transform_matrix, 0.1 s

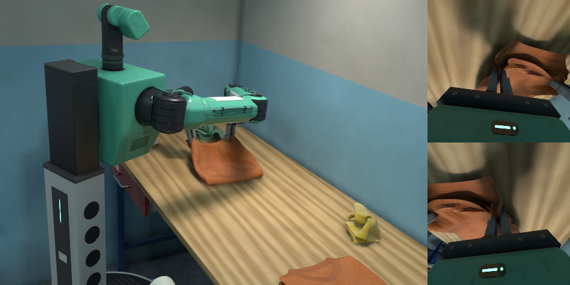R 668 -81 891, -23 -15 -96, 89 -42 -15, 8. L 513 9 894, 5 -26 -96, 92 -37 15, 7. Base. Camera -1029 -1270 1696, 74 56 -37, 62 -78 6
right matrix: 0.385 0.894 -0.227 0.668 0.894 -0.422 -0.148 -0.081 -0.228 -0.146 -0.963 0.891; gripper: 0.008
left matrix: 0.395 0.917 0.053 0.513 0.891 -0.369 -0.263 0.009 -0.221 0.151 -0.963 0.894; gripper: 0.007
base: 0.000 0.000 0.000

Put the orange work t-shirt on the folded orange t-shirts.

right matrix: 0.385 0.894 -0.230 0.667 0.896 -0.422 -0.140 -0.082 -0.223 -0.152 -0.963 0.894; gripper: 0.007
left matrix: 0.397 0.916 0.058 0.513 0.894 -0.371 -0.250 0.008 -0.207 0.151 -0.967 0.897; gripper: 0.005
